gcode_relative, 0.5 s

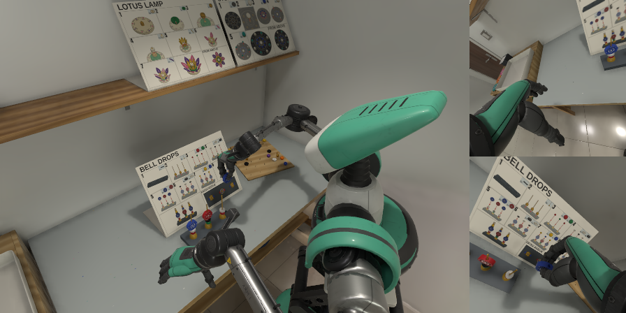R 481 -157 202, 1 0 -100, 87 -49 1, 8, tips 15 34 124, 23 56 126, 6 58 125, -10 42 56, -22 42 51. L 415 299 231, -1 1 -100, -100 0 1, 96, tips 15 12 123, 21 -106 124, 4 -106 125, -13 -107 122, -28 -104 102. Base. Camera 180 654 883, 26 -78 -56, -95 -31 0

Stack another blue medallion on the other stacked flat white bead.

T1 G91 G1 X3.9 Y43.3 Z8.3 A0.0 B0.0 C1.6 S0.0
